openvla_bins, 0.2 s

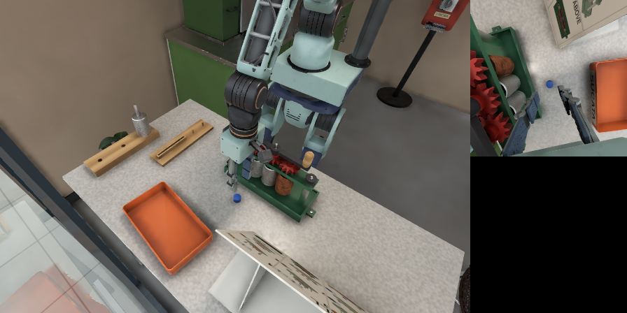R 13 62 701, -3 67 74, -64 56 -53, 48. Base. Camera 671, 2 -67 -75

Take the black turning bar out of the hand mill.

136 100 103 127 127 128 89 128 128 128
